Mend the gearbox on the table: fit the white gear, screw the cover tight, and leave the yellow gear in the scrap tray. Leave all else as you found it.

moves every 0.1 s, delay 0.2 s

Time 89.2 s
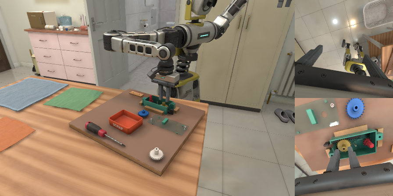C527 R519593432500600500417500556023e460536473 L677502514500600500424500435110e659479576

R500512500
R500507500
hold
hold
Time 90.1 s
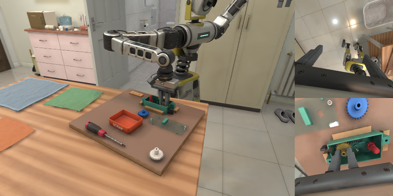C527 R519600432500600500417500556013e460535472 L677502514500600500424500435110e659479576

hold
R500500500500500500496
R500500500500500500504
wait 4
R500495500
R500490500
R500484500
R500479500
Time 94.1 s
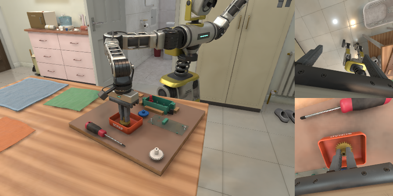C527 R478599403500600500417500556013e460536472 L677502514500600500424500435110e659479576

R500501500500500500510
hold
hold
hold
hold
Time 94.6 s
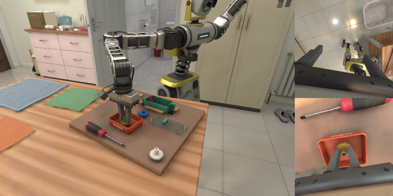C527 R478600403500600500417500556023e460536472 L677502514500600500424500435110e659479576

hold
R500490500
R500481499
R504480494
R509486486
R516493476
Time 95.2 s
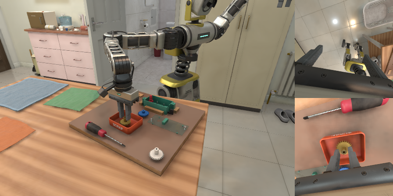C527 R478595402500600500417500556023e460536472 L677502514500600500424500435110e659479576

R522498468
R526501461
R529503458
R530503456
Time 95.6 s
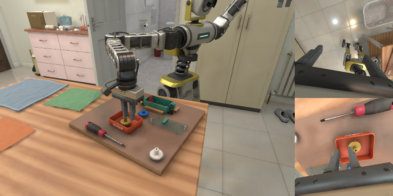C527 R485592391500600500417500556023e467537458 L677502514500600500424500435110e659479576

R529503456
R529503456
R528502458
R523502466e546499471 Le500500499
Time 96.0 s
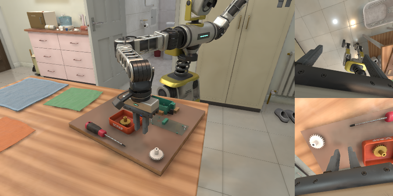C527 R498593373500600501417500556023e484539440 L677502514500600500424500435110e659479576

R516501475
R507499486
hold
hold
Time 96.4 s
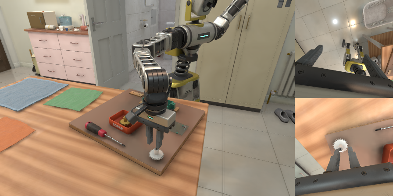C527 R507594359500600501417500556023e500539431 L677502514500600500424500435110e659479576

hold
R501508501
R502515501
R502516501
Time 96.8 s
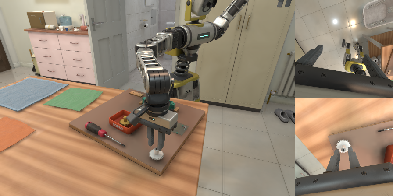C527 R507594359500600500417500556023e500539431 L677502514500600500424500435110e659479576

R501513500
R500507500
R500502500
hold
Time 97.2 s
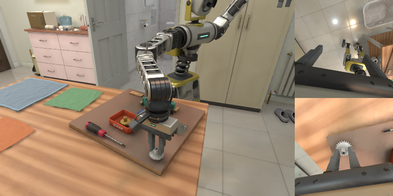C527 R507600359500600500417500556023e499542431 L677502514500600500424500435110e659479576

R500500500
R500500500500500500486
hold
hold
hold
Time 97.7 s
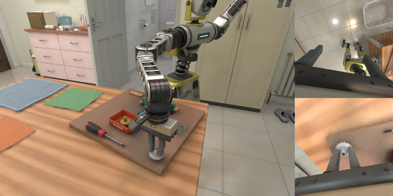C527 R507600359500600500417500556013e499542431 L677502514500600500424500435110e659479576

hold
R500500500500500500496
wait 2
R500490500
R500479500
R500472500
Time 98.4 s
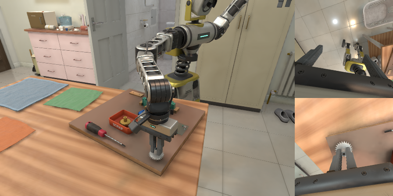C527 R507600359500600500417500556013e499542431 L677502514500600500424500435110e659479576

R500471502
R502478509500499500500
R503487518
R504495530
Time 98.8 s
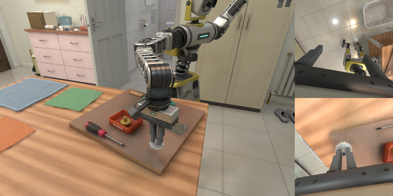C527 R508589360500600500417500556013e499538431 L677502514500600500424500435110e659479576

R506498540501499499500
R507501547501498499500
R508502550501498500500
R508503551501498500500
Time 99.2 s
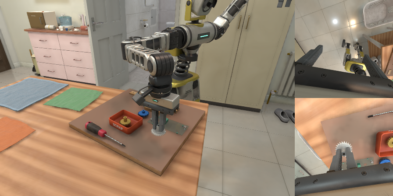C527 R510586374500600500416500555013e485538439 L677502514500600500424500435110e659479576

R508502551501498499500
R508502551501498499500
R509502551
R509502551501498500500
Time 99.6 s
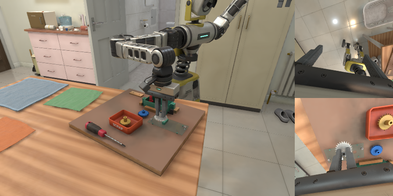C527 R513587395500600499415500552013e472538452 L677502514500600500424500435110e659479576

R508502551e483502525
R508503550501498500500e486503525
R507502547e488502524
R506502538501499499500
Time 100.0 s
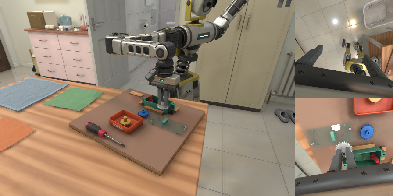C527 R517588417500600499413500550013e464537464 L677502514500600500424500435110e659479576

R505501528
R503501515501499500500
hold
hold
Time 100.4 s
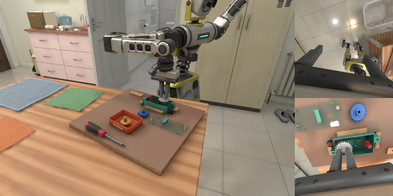C527 R519589432500600500413500549013e460538472 L677502514500600500424500435110e659479576

hold
R500505500
R500511500500501500500
R499514500
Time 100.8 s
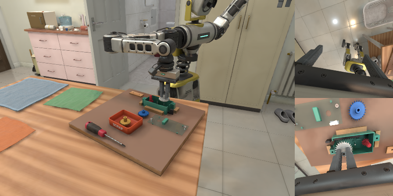C527 R519590432500600501412500548013e460538472 L677502514500600500424500435110e659479576

R499515500
R500514500
R500514500
R500512500
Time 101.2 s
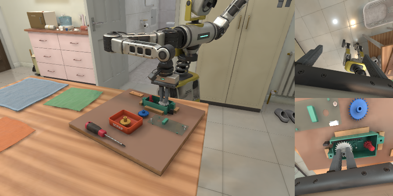C527 R519595432500600501413500549013e460537473 L677502514500600500424500435110e659479576

R500509500
hold
hold
hold
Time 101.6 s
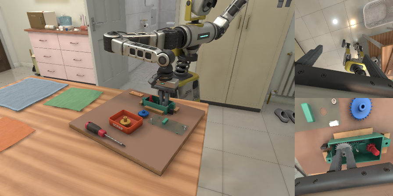C527 R519600432500600501413500549013e460537472 L677502514500600500424500435110e659479576

R500500500500500500511
hold
hold
hold
hold
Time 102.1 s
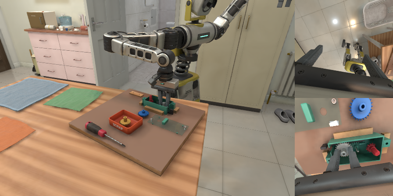C527 R519600432500600501413500549024e460537472 L677502514500600500424500435110e659479576

hold
R500491500
R499483499499500500500
R495481497e498504505
R489484494500501500500e497505507
R480490490500502500500
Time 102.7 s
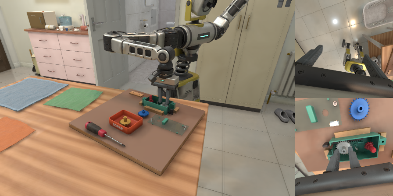C527 R518594432500600499413500549024e459537473 L677502514500600500424500435110e659479576

R473496486500503500500
R467499483500504500500
R464500481500504500500
R468502483500503500500e498501507
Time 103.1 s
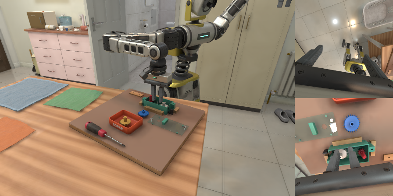C527 R508591426501600500415501553024e458537479 L677502514500600500424500435110e659479576

R476504487500502501500e499503503
R485510493
R492514496
R497510499
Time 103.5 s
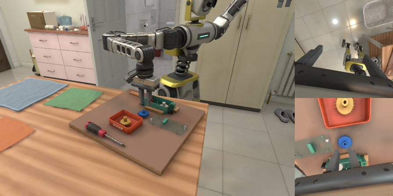C527 R497593421500600500417500556024e457538481 L677502514500600500424500435110e659479576

hold
hold
hold
R500506499
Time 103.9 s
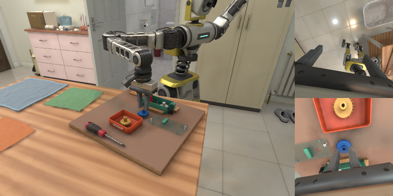C527 R496596420500600500417500556024e457537481 L677502514500600500424500435110e659479576

R500512499
R500513500
R500510500
R500506500
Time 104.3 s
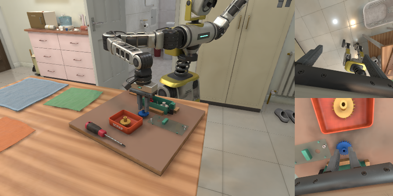C527 R496600420500600500417500556024e457537480 L677502514500600500424500435110e659479576

R500502500
hold
hold
R500500500500501500485
hold
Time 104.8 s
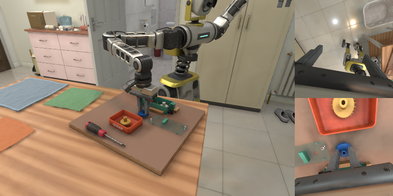C527 R496601420500600500417500556024e457537480 L677502514500600500424500435110e659479576

hold
hold
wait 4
R500488500
R500477500e499502503
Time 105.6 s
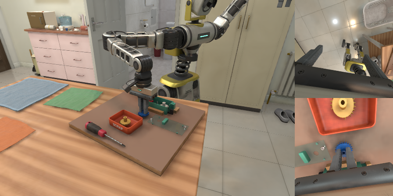C527 R496601420500600500417500556013e457537480 L677502514500600500424500435110e659479576

R501471501e500504503
R503472503500501500500
R509480510500504500500
R517491518500507500500
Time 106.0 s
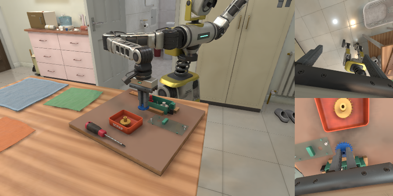C527 R497590421500600499418500557013e457538481 L677502514500600500424500435110e659479576

R525499527500511500500
R530504532501513500500
R527505530501512499500e499502503
R521504523500509499500
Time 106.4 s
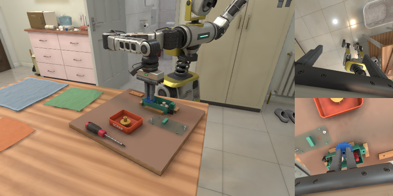C527 R506589431499600499427500568013e457537483 L677502514500600500424500435110e659479576

R511502512500505499500
hold
R500500500
hold
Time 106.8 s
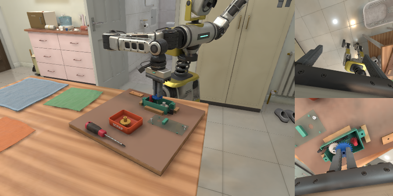C527 R512590437500600500433500574013e456537484 L677502514500600500424500435110e659479576

R500501500
R500506500
R500512500500499501500
R500516500
R500516500
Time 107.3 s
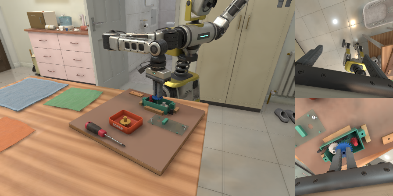C527 R512591437500600500433500574013e456537483 L677502514500600500424500435110e659479576

R500513500
R500510500
hold
hold
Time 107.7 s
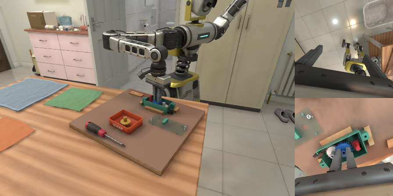C527 R512597437500600500432500573013e457537483 L677502514500600500424500435110e659479576

hold
R500500500500500500510
hold
hold
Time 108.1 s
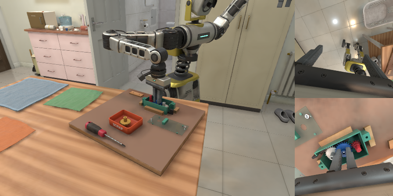C527 R512598437500600500432500573023e457536483 L677502514500600500424500435110e659479576

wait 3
R500491500
R500481499e498504503
R500477497e500505499
R501479493500499499500
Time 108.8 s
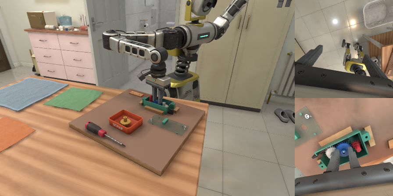C527 R512597437500600500432500573023e457536483 L677502514500600500424500435110e659479576

R503485486500497500500
R505491477501495500500
R507496466500493500500
R508499458500492500500
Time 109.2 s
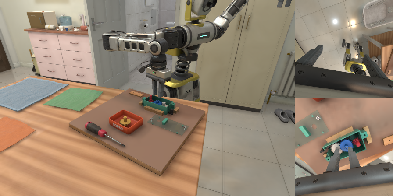C527 R512588434500600499431501572023e457538481 L677502514500600500424500435110e659479576

R509501454500491500500
R509501455500491500500
R508502463499492500500
R506505472499494500500
